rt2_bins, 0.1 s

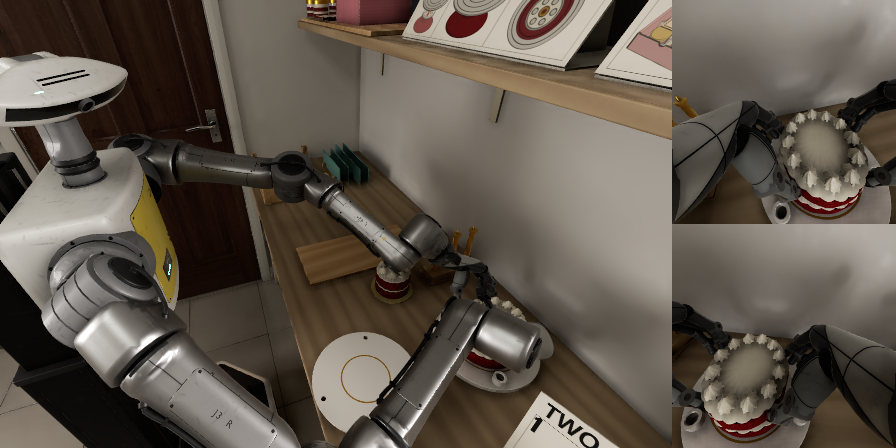R 766 -384 87, 11 45 -89, 96 -27 -2, 80, tips 11 4 134, 23 103 135, 6 96 135, -11 95 131. L 778 -275 88, 2 -44 -90, -100 -9 2, 80, tips 11 -4 133, 24 -100 135, 6 -101 135, -11 -95 131. Base. Camera 281 -651 709, 29 76 -58, 93 -37 -2

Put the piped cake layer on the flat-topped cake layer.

0 128 128 128 128 128 128 93 128 126 128 128 130 128 128 128 128 128 128 128 128 128 128 128 128 128 59 128 130 128 128 126 128 128 126 128 128 127 128 128 128 128
